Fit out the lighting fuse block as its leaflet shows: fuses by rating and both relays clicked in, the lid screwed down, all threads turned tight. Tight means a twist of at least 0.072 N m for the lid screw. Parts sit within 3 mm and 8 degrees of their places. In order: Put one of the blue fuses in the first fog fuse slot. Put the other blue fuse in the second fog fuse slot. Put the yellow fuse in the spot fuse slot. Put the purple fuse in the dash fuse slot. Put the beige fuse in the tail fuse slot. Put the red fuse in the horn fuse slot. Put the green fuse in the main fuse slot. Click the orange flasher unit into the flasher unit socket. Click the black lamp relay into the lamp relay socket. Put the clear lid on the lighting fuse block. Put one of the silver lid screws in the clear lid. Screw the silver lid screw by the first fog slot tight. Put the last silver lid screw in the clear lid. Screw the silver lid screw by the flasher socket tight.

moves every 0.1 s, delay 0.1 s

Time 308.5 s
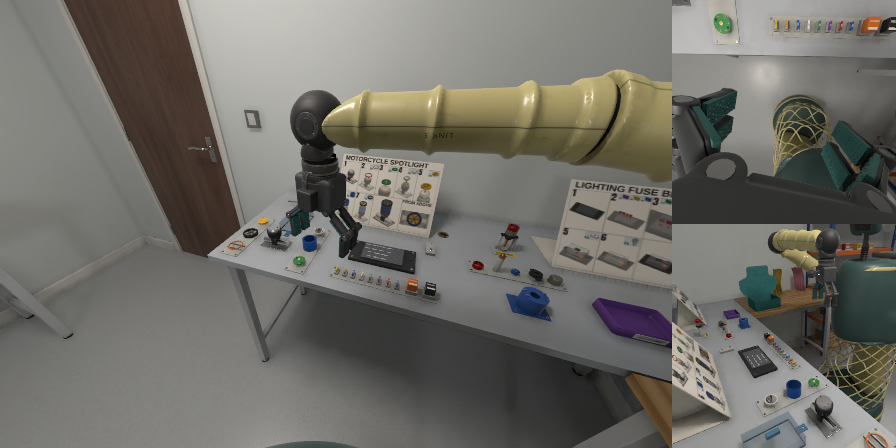C533 R489571345500600500582500443112e599512296 E535533

hold
B502500504
B508500515
B515500530
R499501502 B522501544
B528501556
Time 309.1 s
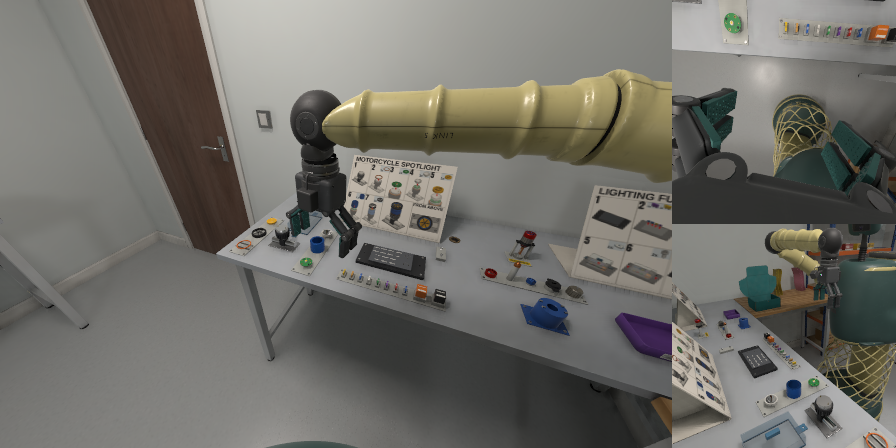C533 R489570345500600500582500443112e600512294 E535533

B532502563
B534502570
R499501501 B535502570
B535502569
B532502563
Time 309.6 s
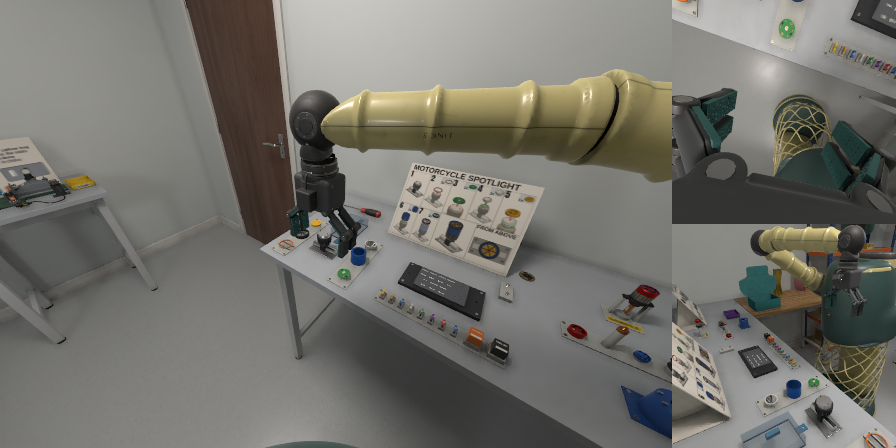C533 R488571345500600500582500443112e599512292 E535533

B528502555
B522501543
B515501529
R501499499 B508501514
R501499499
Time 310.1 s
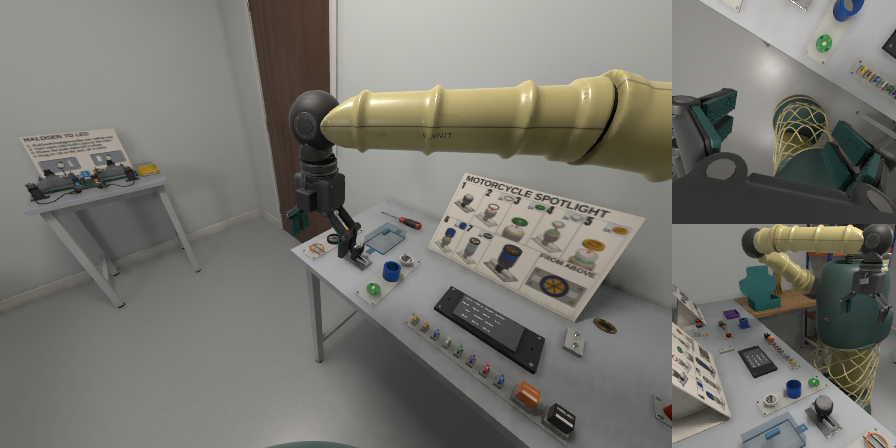C533 R488571345500600500582500443112e599512295 E535533

R501499499
hold
hold
B500500500
E489501
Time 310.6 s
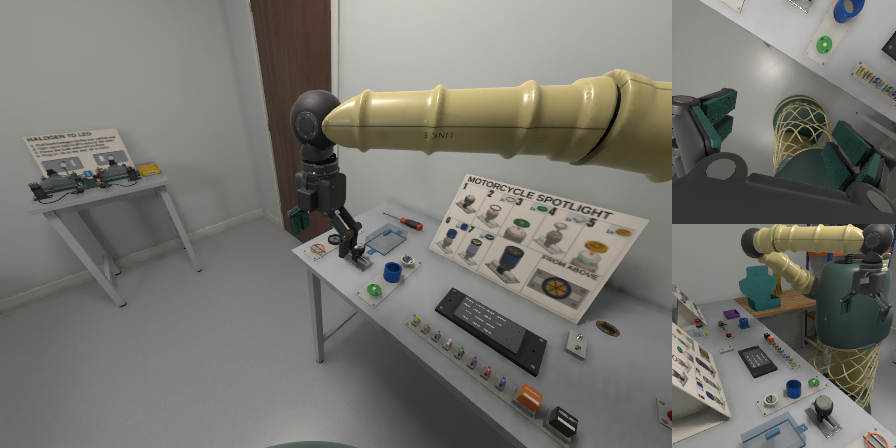C533 R489571345500600500582500443112e599512296 E535533

E465504
E431508
E399512
E376514
E366516
